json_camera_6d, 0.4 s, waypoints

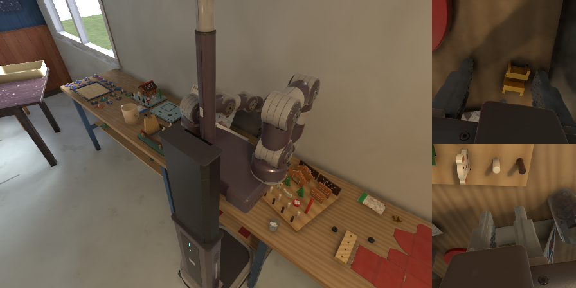R 281 144 1097, -14 65 75, -67 49 -56, 25. L 317 3 1490, -1 76 65, 78 -40 48, 69. Base. Camera 993, 0 -76 -65
{"right": {"position": [0.281, 0.144, 1.097], "rotation": [0.728, 0.581, -0.364, -0.671, 0.490, -0.557], "gripper": 0.025}, "left": {"position": [0.317, 0.003, 1.490], "rotation": [-0.625, -0.511, 0.590, 0.780, -0.402, 0.479], "gripper": 0.069}, "base": [0.000, 0.000, 0.000]}

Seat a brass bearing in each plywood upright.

{"right": {"position": [0.282, 0.144, 1.097], "rotation": [0.728, 0.575, -0.373, -0.671, 0.486, -0.560], "gripper": 0.025}, "left": {"position": [0.317, 0.005, 1.491], "rotation": [-0.621, -0.518, 0.588, 0.784, -0.398, 0.477], "gripper": 0.029}, "base": [0.000, 0.000, 0.000]}
